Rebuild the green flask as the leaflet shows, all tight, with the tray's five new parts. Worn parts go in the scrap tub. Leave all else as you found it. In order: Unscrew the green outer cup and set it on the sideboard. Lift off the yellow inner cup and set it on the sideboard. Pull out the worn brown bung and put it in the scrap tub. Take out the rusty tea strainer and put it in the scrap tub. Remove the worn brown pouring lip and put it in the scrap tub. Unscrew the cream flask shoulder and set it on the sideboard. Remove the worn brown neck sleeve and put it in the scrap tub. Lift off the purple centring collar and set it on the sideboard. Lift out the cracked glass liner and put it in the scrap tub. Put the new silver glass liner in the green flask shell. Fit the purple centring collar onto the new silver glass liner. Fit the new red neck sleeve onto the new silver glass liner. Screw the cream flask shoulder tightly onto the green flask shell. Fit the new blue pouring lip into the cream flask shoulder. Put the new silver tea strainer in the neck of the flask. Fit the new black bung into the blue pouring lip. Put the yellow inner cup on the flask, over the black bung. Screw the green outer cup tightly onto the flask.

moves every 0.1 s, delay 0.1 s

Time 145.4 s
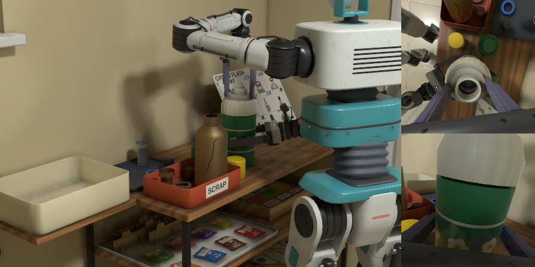C515 R522654793402517507507500600123e660622792 L530617793500600500407500537079e486558732

hold
L500500500500497500500
L500499500500484500500e500495499
L500497499500469500500
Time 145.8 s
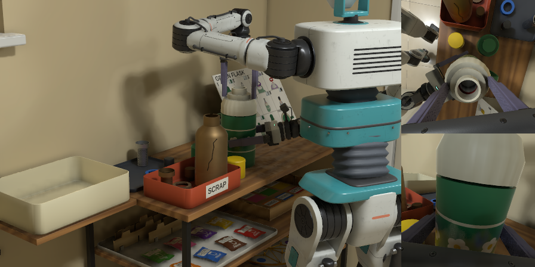C515 R522654793402517507507500600123e660622792 L530617793500600500406500535094e486558732

L500497499500456500500
L500499499500447500500e501495500
L500500500500443500500
L500500500500442500500
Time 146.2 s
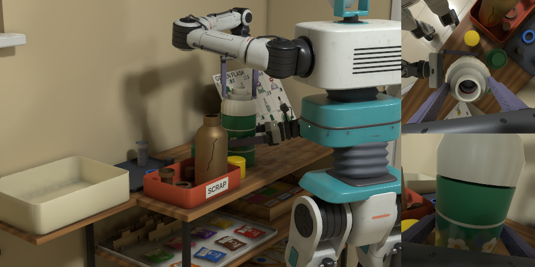C515 R522654794402517507507500600123e660622792 L530617793500600500403500475094e486555732

L500500500500442500500e501495500
L500500500500442500500
L500500500500443500500
L500500500500443500500e501494499
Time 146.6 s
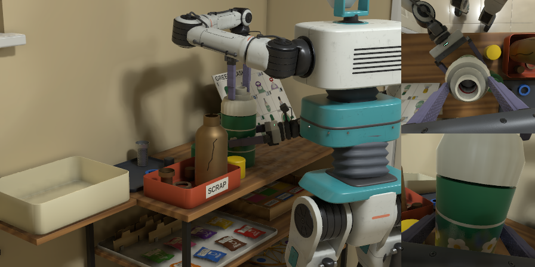C515 R522654794402517507507500600123e660622792 L530617793500600500467500406094e486554732

L500500500500442500500
L501499500500442500500
L500500500500442500500e501495500
L500500500500442500500
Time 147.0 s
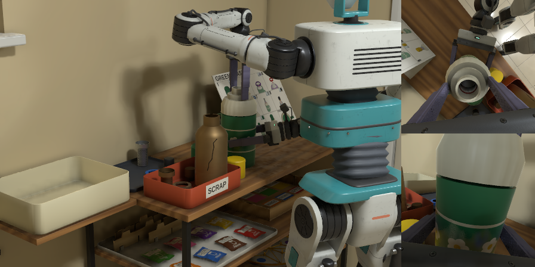C515 R522654794402517507507500600123e660622792 L530617793500600501551501414094e487551731

L500500499500442500500e501493499
L500500499500443500500
L500500500500443500500
L501500500500442499500e502494500
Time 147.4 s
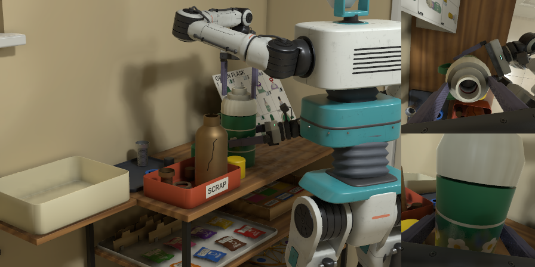C515 R522654794402517507507500600123e660622792 L530617793499600500599501483094e487549731

L500500500500442499500
L500499500500444500500
L500501499500451500500e502494500
L501502500500461500500
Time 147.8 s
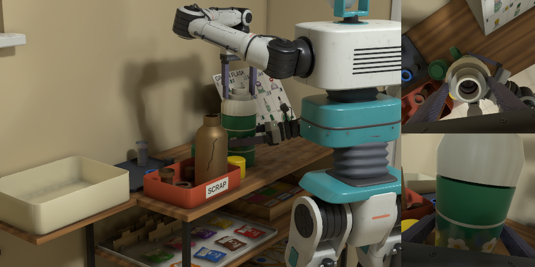C515 R522654794402517507507500600123e660622792 L530617793500600500583500556094e488547731

L500502500500478500500
hold
hold
hold
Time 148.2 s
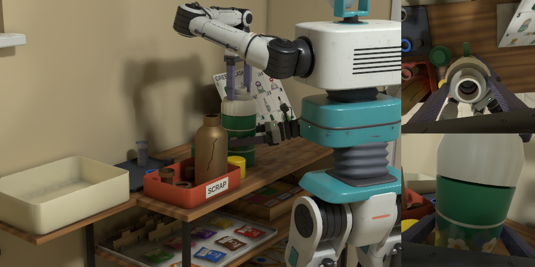C515 R522654794402517507507500600123e660622792 L530617793500600500557500582094e488546731

L500500500500500500460
L500500500500500500460
L500500500500500500460
hold
hold
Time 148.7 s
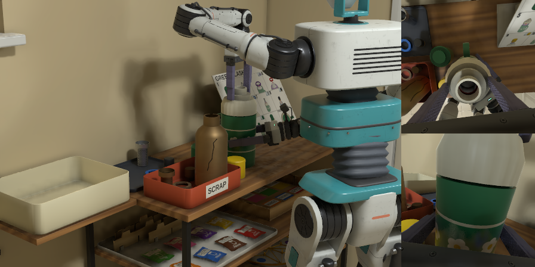C515 R522654794402517507507500600123e660622792 L530617793500600500557500582079e488546731

L500500500500500500490
L500500500500503500490
L501500500500515500490
L501500500500530500500
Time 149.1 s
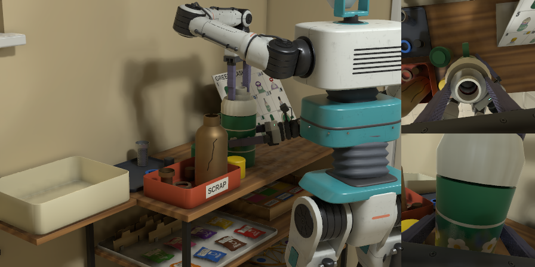C515 R522654793402517507507500600123e660622792 L530617793500600500565500576079e488546731

L501500500500545500500e499503500
L501500500500554500500
L501500500500557500500
L500500500500557500500e499505501
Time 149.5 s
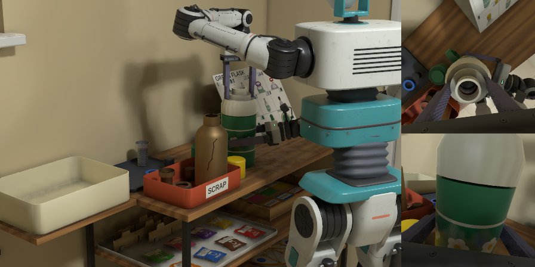C515 R522654793402517507507500600123e660622792 L530618793500600500598500521079e488548731

L500500500500557500500
L500500500500558500500
L500500500500558500500e499504500
L500500500500558500500
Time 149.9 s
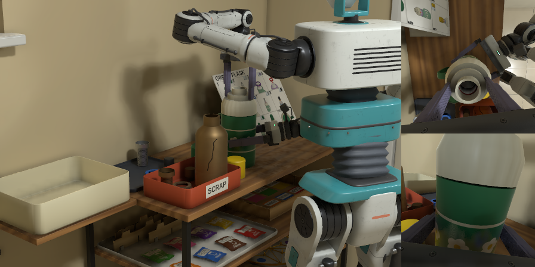C515 R522654793402517507507500600123e660622792 L530618793500600500579500439079e487551732

L500500499500557500500
L500500499500557500500e499504500
L500500500500558500500
L500500500500558500500
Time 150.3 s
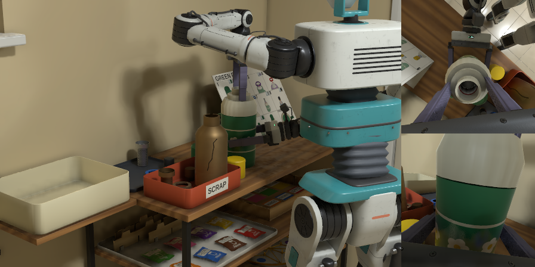C515 R522654793402517507507500600123e660622792 L530618793500600500505500400079e486553732

L500500500500558500500e500504501
L500500500500558500500
L500500500500557500500e500501500
L499500500500557500500
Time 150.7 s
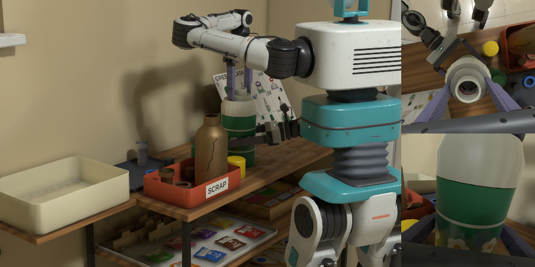C515 R522654793402517507507500600123e660622792 L530618793500600500426500432079e486555732

L500500500500558500500
L500500500500557500500
L500500500500550500500e500500500
L500500499500541500500
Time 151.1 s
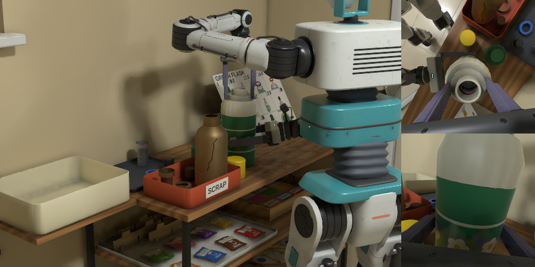C515 R522654794402517509510500600123e660621793 L530618793500600500400500507079e486557732

L500500499500527500490
L501500500500512500490
R500499496 L501500500500505500490
L501500500500504500500
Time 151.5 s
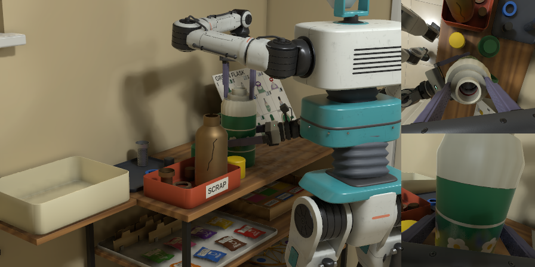C515 R522654794402517511511500599123e660621793 L530618793500600500406500533079e486557732

hold
hold
hold
L501500500500504500515
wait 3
L499499500
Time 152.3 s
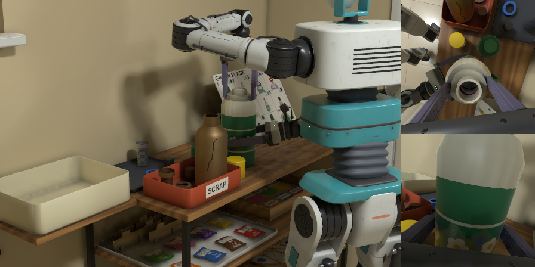C515 R522654793402517507507500600123e660622793 L530618793500600500406500535094e486557732

L499494500
L499487500
L500480500
L499477498
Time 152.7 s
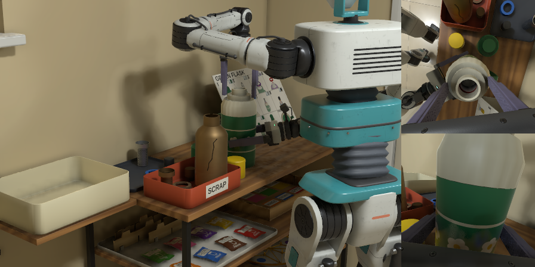C515 R522654793402517507507500600123e660622792 L530615793500600500407500536094e486556732

L491477491500495500500
L481480482500489500500
L466490472500482500500
L454504467499477500500e478504454
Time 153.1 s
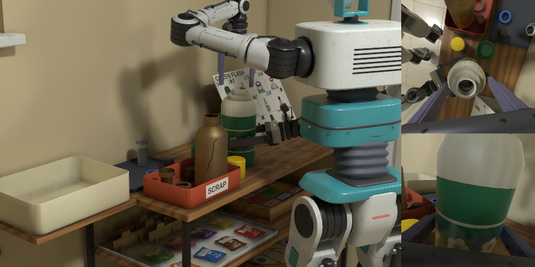C515 R522654793402517507507500600123e660622792 L524605788500600501403500526094e482553723

L449517467499473500500
L449526471499470500500
L450532475499468500500
L451535478500467500500
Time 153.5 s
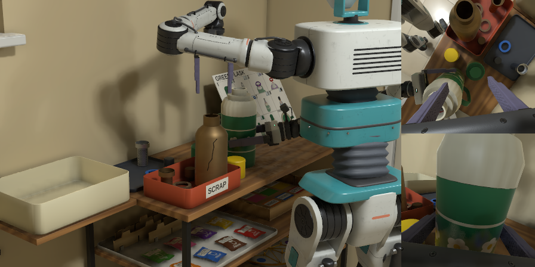C515 R522654793402517507507500600123e660622792 L505612776500600500401500490094e475557707

L452538479500467501500
L453539480499466501500
L455541482500466501500e499510476
L457544483500467501500e500508480
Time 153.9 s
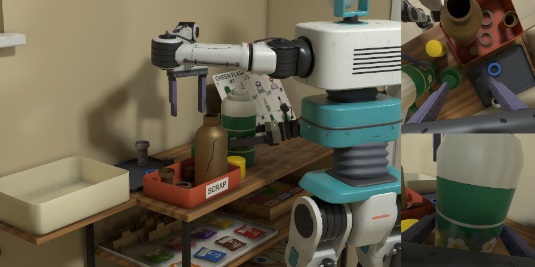C515 R522654793402517507507500600123e660622792 L484628766501600500418500442094e473564692

L459547484500469500500
L463550485500470500500
L469553487500472501500
L476554490500476501500
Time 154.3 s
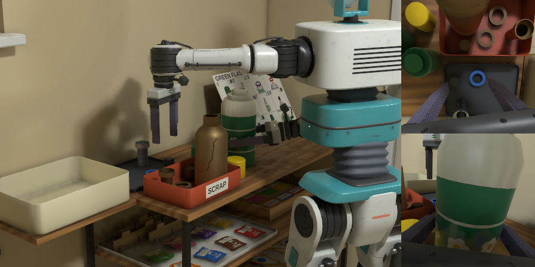C515 R522654793402517507507500600123e660622792 L464652758501600499460500409094e473570686

L485547494501483501500
L493535498501488501500
L499519500
hold
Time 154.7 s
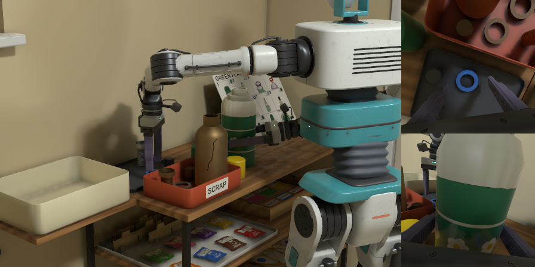C515 R522654793402517507507500600123e660622792 L458669756501600500482500402094e473574688

hold
L500499500
L500501501500500500484
L500507501
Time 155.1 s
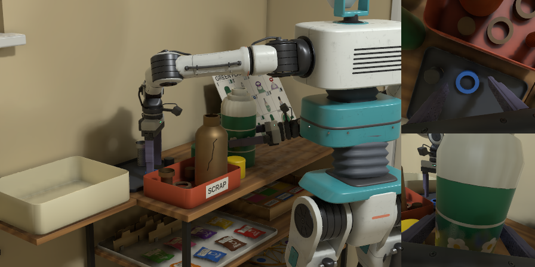C515 R522654793402517507507500600123e660622792 L458670756500600500483500402094e473574688

L500513501500500501500
L500513501e500501506
L500509501
hold
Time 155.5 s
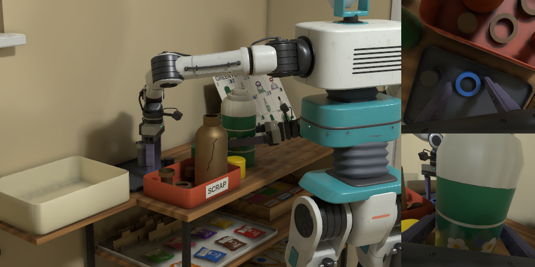C515 R522654793402517507507500600123e660622792 L458675757499600500483500401078e473575691

L501501499
hold
hold
L500500500500500500460
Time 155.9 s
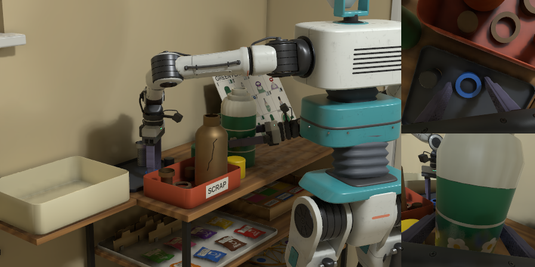C515 R522654793402517507507500600123e660622792 L458676757499600500483500401078e473575691

L500500500500500500460
L500500500500500500460
L500499500500500500460
L500499500500500500460
L500499500500500500490
